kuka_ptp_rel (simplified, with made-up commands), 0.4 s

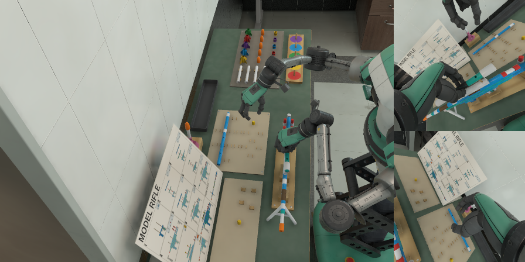R joints 81 42 -52 104 -113 85 -156, 547 -111 1066, 0 0 -100, 88 48 0, 36, tips 15 21 124, 24 72 125, 6 72 125, -10 40 66, -21 39 59. L joints 81 34 -65 129 50 -104 74, 421 29 1016, 1 0 -100, -99 11 -1, 11, tips 15 -31 124, 23 -58 125, 6 -57 126, -9 -40 61, -20 -38 57. Torso joints 240. Base. Camera 540 981 2188, 15 -66 -74, -99 -9 -12

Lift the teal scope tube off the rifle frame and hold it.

R: PTP_REL {A1 0.05, A2 -0.09, A3 -0.05, A4 -0.02, A5 -0.05, A6 0.04, A7 0.05}
R: GRIP(35.7)
L: PTP_REL {A1 0.61, A2 4.61, A3 5.27, A4 -1.66, A5 6.28, A6 5.08, A7 -11.38}
L: GRIP(0.0)
